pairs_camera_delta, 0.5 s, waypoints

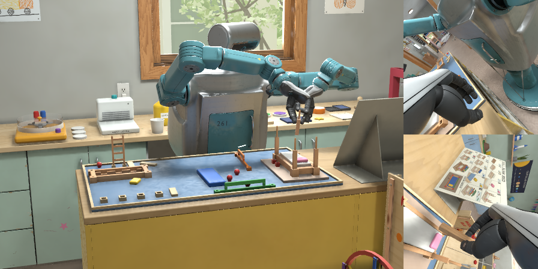R 326 -48 1892, -10 90 -42, 99 4 -15, 1, tips 15 35 124, 16 57 125, 6 44 64. L 393 -58 2194, 1 97 24, 99 -5 16, 22, tips 15 -28 124, 23 -65 125, 6 -65 125. Base. Camera 591, -1 -97 -24

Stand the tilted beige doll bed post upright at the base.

R: position x=+6 y=+18 z=+86 rotation rx=-28.7 ry=-17.9 rz=-5.3 grip=-1 thumb thumb_x=+1 thumb_y=+10 thumb_z=-3 index index_x=+1 index_y=-9 index_z=-3 middle middle_x=+0 middle_y=+0 middle_z=+0 | L: position x=+0 y=+0 z=+0 rotation rx=-0.1 ry=+0.0 rz=+0.0 grip=+1 thumb thumb_x=+0 thumb_y=+0 thumb_z=+0 index index_x=+0 index_y=+1 index_z=+1 middle middle_x=+0 middle_y=+0 middle_z=+0 | base forward=+0 left=+0 turn_left=+0.0
